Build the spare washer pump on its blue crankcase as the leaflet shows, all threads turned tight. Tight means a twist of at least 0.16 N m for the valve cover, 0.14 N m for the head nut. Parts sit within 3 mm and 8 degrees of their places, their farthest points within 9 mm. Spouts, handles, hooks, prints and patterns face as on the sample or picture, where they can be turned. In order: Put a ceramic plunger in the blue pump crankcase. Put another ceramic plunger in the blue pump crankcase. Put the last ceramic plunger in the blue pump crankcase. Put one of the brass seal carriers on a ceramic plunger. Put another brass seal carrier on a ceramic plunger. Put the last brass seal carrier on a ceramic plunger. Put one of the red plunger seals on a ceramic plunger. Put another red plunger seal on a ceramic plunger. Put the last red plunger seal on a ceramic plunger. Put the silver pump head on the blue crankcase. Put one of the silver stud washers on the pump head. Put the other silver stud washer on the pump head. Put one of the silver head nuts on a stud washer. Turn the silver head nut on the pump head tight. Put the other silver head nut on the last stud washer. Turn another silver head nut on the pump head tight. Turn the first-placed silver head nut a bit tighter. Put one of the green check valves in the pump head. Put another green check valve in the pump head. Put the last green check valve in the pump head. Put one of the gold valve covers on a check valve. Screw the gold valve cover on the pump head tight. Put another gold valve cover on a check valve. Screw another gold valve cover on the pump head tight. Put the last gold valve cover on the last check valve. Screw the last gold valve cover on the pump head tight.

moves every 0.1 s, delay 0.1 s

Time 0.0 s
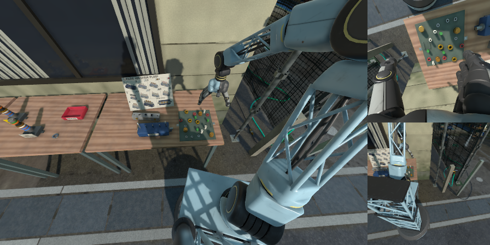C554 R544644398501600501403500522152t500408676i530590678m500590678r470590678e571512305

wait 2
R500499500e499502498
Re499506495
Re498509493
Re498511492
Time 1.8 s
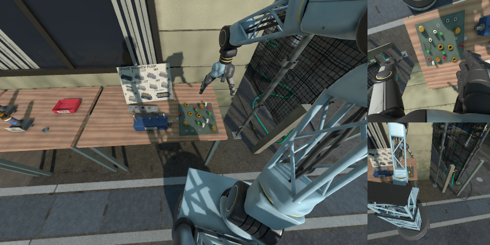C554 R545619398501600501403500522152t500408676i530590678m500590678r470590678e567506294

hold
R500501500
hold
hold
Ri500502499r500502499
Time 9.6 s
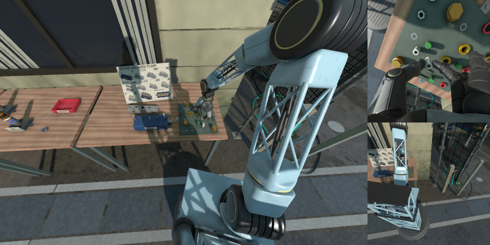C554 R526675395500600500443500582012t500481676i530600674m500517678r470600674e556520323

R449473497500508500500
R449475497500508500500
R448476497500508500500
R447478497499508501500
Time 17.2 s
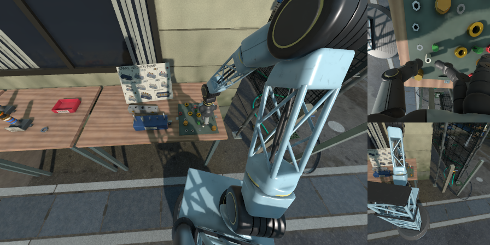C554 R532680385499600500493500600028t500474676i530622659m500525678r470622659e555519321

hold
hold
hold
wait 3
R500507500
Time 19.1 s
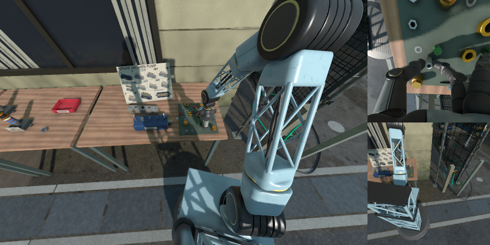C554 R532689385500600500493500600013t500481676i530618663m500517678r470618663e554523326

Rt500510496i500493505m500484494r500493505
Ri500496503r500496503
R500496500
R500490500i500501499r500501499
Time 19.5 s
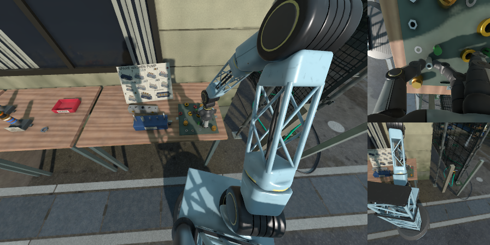C554 R532688385500600500493500600012t500482676i530608670m500517678r470608670e554522326

R495479500
R487466500
R475459501
R465458502
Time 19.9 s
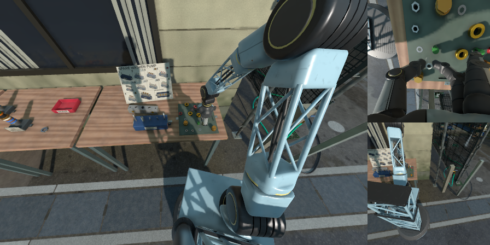C554 R527676385500600500493500600012t500482676i530604673m500517678r470604673e552517318

R457463502
R452467502
R448471502
R447474503500500500500
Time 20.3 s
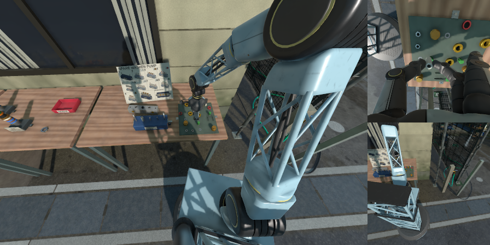C554 R509662386500600500493500600012t500482676i530603673m500517678r470603673e546513312

R446477503
R445480503
R444483503
R444485503
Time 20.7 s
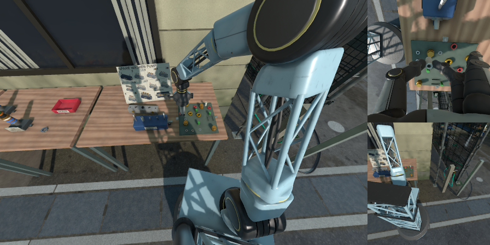C554 R487654387500600500494500600012t500482676i530603673m500517678r470603673e537514311

R443488502
R442491502500500500500
R442494503e476513515
R442497502e475516516
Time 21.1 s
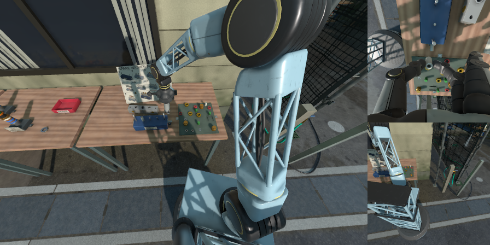C554 R463650388501600500494500600012t500482676i530603673m500517678r470603673e528518316

R443502502
R442509502
R448518502
R458527502
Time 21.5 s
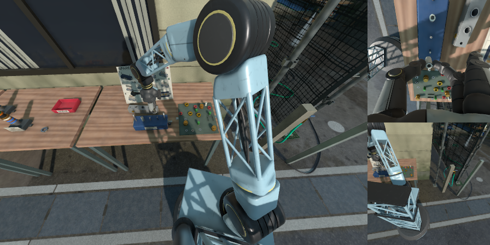C554 R438654389501600500494500600012t500482676i530603673m500517678r470603673e515526323

R472529501
R486524501
R496515501
hold
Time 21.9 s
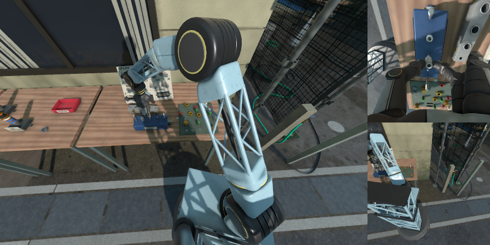C554 R432663389500600500494500600012t500482676i530603673m500517678r470603673e508533327

R501502499
hold
hold
R500499500
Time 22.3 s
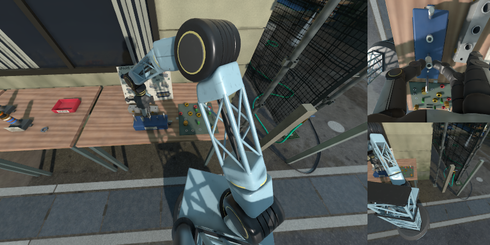C554 R433663389500600500494500600012t500482676i530603673m500517678r470603673e509533327

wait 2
R501501499504500500500
R501502498506500501500
R500503497505500501500
R501504499
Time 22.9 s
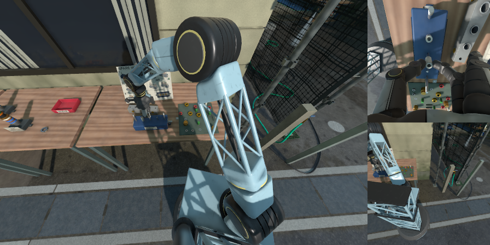C554 R433664389499600505494495600012t500482676i530603673m500517678r470603673e508531325

R501507500501500500500
R501508500
R500509500
R500512500
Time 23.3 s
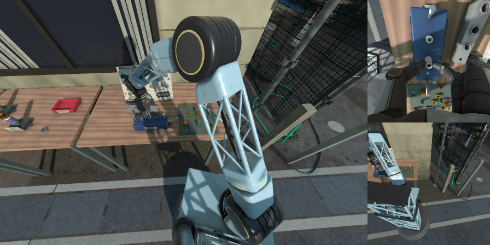C554 R433667389499600507494493600012t500482676i530603673m500517678r470603673e507532325

R500514500
R500514499
R500511500
R500508500
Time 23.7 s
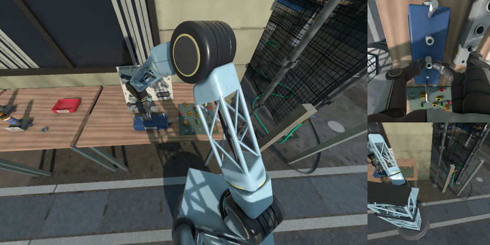C554 R433672389499600507494493600012t500482676i530603673m500517678r470603673e505534327

R501505500
R501503500
hold
hold
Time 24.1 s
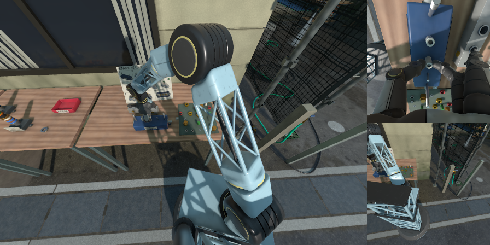C554 R433674389499600507494493600012t500482676i530603673m500517678r470603673e505535327

Rt500505498i500502499m500492497r500502499
Rt500499500i500501500m500499500r500501500
R500499500m500501500
R500498500
R501492500t500499500i500499501m500501500r500499501
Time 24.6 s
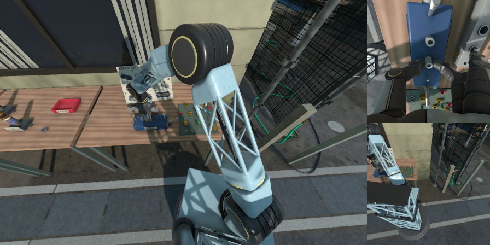C554 R433674389499600507494493600015t500480676i530604673m500519679r470604673e505535327

R503484501t500499500i500501499r500500501
R510471504t500495500i500503498m500504500r500503498
R519462509500499500500t500493500i500512492m500506500r500510493
R533463515499496500500t500494500i500514490m500505500r500513491
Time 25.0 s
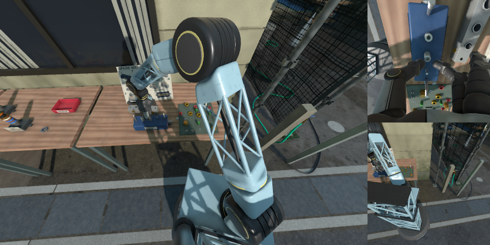C554 R436664390499600507493493600022t500476676i530608670m500522679r470604673e510530324

R544470520499492500500t500497500i500515489r500519486
R551481524499488500500i500510492r500514489
R553488525499484500500i500509492r500509493
R554495525499482500500i500505496r500506495
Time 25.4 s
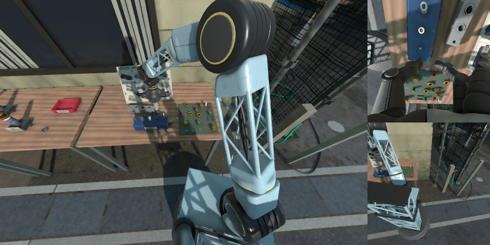C554 R455654399498600506478494597028t500473676i530622660m500525679r470621661e524525324

R555500526498482499500i500503497
R555503525499482499500e535503514
R554506525499482499500r500501499
R554508525499482500500
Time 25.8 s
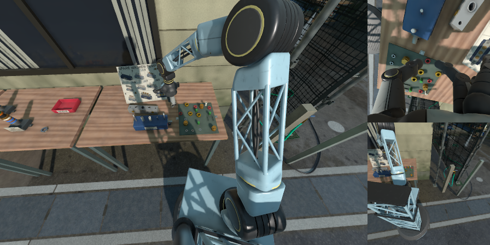C554 R480656411498600504451496587028t500473676i530624657m500525679r470623658e538525329

R554510525499482499500
R553511525499482499500r500502498
R553513524499482499500
R553515525499482500500
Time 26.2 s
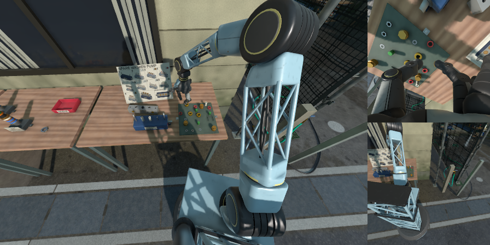C554 R499660420498600502432498574028t500473676i530625657m500525679r470623659e551529335

R552516524500482499500r500503497
R552518524500482499500
R551519524500482499500
R551521524500482499500
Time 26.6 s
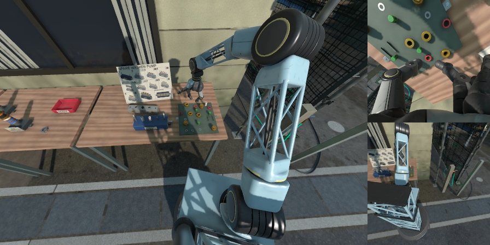C554 R520667430499600500416499554028t500473676i530625657m500525679r470622659e563536342

R550522523500484499500
R546524520500488499500
R541525519500492499500
R528522513
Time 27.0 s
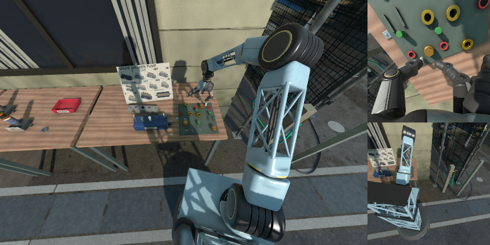C554 R539676438500600499407500537028t500473676i530625657m500525679r470622659e573545348

R515516507501499500500
R505508502501500500500
hold
R500500500
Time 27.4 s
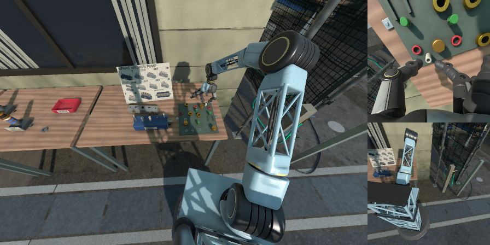C554 R543681440500600500407500536028t500473676i530625657m500525679r470622659e575548350

hold
hold
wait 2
R500507500
R500514499
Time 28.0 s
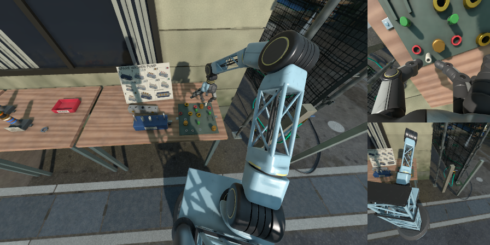C554 R543681440500600500407500536028t500473676i530625657m500525679r470622659e575548350

R500517499
R500514500t500502500m500497500r500502498
R501509500t500506500m500494500
R501506500m500494500
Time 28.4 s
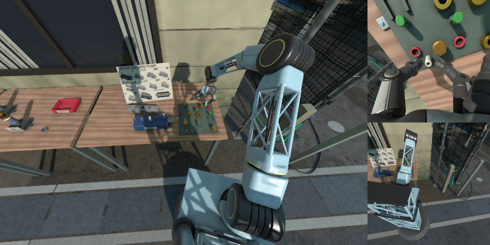C554 R543687440500600500407500536026t500474676i530625657m500524679r470622660e575551352

Rt500506500m500493500r500503497
Rt500506500m500493500
Rt500506500m500493500
Rt500503499i500499501m500495498r500503497
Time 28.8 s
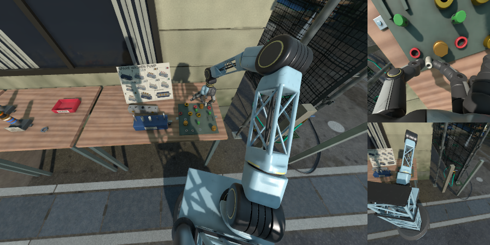C554 R543688440500600500407500536014t500480677i530625657m500517679r470621660e575551352

Rt500506497i500494505m500489495r500501499
Rt500509495i500493506m500484492r500496503
Ri500492506r500493505
Rt500511496i500492506m500484493r500493505
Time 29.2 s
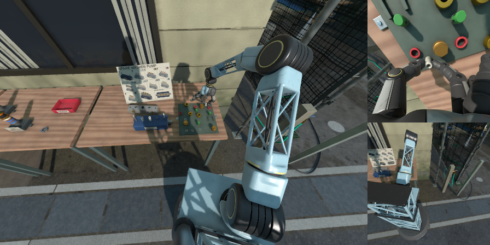C554 R543688440500600500407500536012t500481676i530619661m500516678r470616664e575551352

Ri500492506r500496503
R500497500i500492505
R500490500i500492505r500501499
R497481499i500492505e503491493
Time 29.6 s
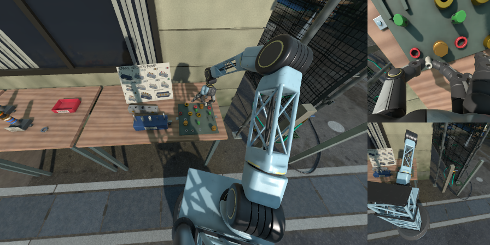C554 R543687440500600500407500536012t500481676i530608669m500516678r470608670e575551352

R493473496i500492505
R483470491500502500500i500492505
R470470484500505500500i500493504
R459472479500509500500
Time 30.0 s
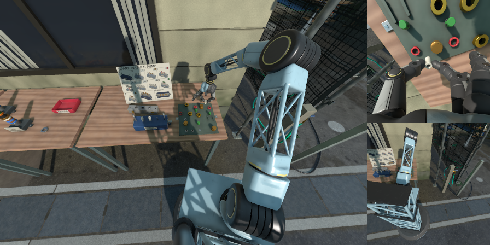C554 R536676437500600500408500539012t500481676i530599675m500516678r470603673e572544347

R456474477499514500500
R454476476499517500500
R453478476499519500500
R452479476500519500500
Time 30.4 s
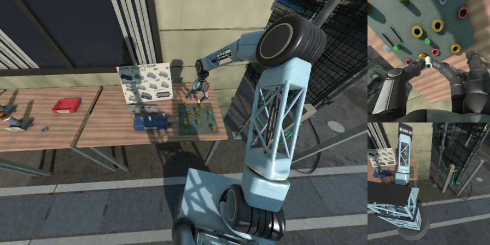C554 R518666427500600500419500559012t500481676i530597676m500516678r470603673e561534340

R452481475500519500500
R452482475499519500500
R451483475499519500500
R451485475499519500500
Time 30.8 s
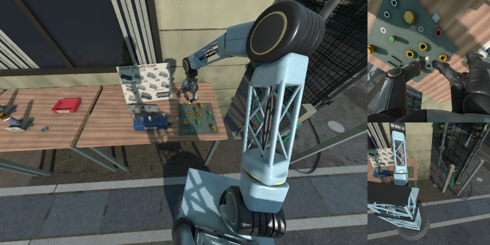C554 R501659418500600500435500576012t500481676i530597676m500516678r470603673e548528333

R451486475500519500500
R450488474500519500500
R450489474500519500500
R450492474499518500500
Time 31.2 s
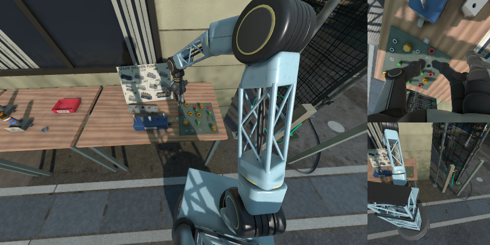C554 R481654408500600500458500591012t500481676i530597676m500516678r470603673e537524327

R450494474499518500500e475499491
R450498474500518500500e474501492
R450503474500517500500
R454512476500513500500
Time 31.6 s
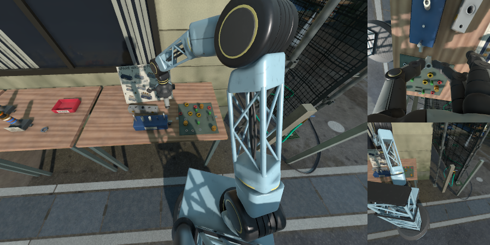C554 R461652397500600500482500598012t500481676i530597676m500516678r470603673e525524324

R462522481500508500500
R474526487500504501500
R487522493
R497514497
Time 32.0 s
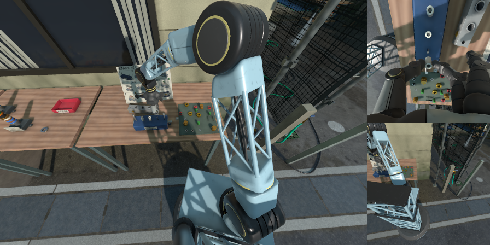C554 R446661390500600500493500600012t500481676i530597676m500516678r470603673e517528326

R500506499
R500501500
hold
hold
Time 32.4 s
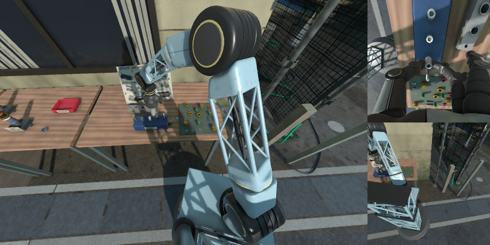C554 R446663390500600500493500600012t500481676i530597676m500516678r470603673e517529326

hold
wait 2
R501501499503501500500
R501502499504501500500
R500503498503500501500
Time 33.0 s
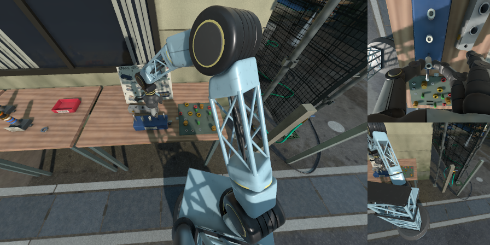C554 R446663390499600502494498600012t500481676i530597676m500516678r470603673e516528324

R500506500
R500508501501500500500
R500508500
R500509499
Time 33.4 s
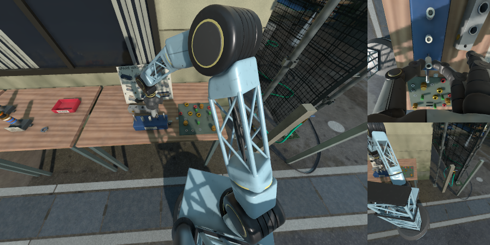C554 R446666390499600504494496600012t500481676i530597676m500516678r470603673e516528325

R501512499
R501514500
R500514500
R500511500
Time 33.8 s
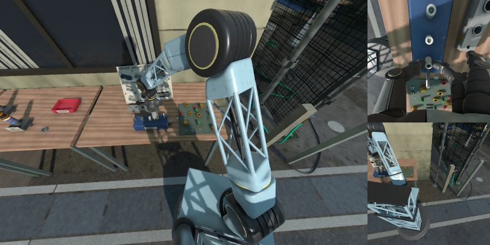C554 R446671390499600504494496600012t500481676i530597676m500516678r470603673e514530327

R500509500
R501505500
R501503500
hold
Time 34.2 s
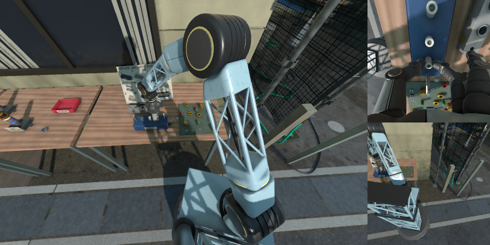C554 R446674390499600504494496600012t500481676i530597676m500516678r470603673e513531328

hold
Rt500508497m500488495r500504498
R500499500t500503499m500496499r500501499
R500498500t500499500m500501500r500499500
R500497500r500499501
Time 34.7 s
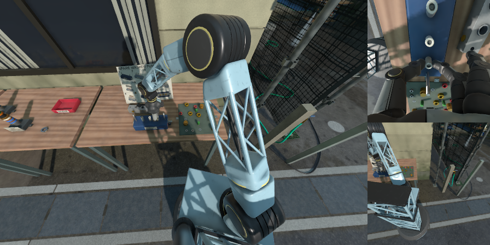C554 R446674390499600504494496600013t500481676i530597676m500517679r470604673e513531328

R500494500t500499500r500496502
R501491500t500499500m500500499
R500488500t500497500i500504498m500503500r500501500
R500488499t500492500i500511494m500507500r500509495
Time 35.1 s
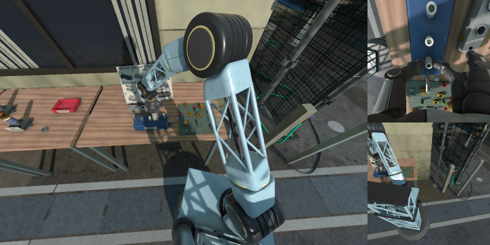C554 R446671390499600504494496600016t500479676i530597676m500519678r470600675e514530327

R500492499t500493500i500516490r500516489
Rt500496500i500516490r500515489
Ri500515490m500501500r500509493
Ri500512491r500507494
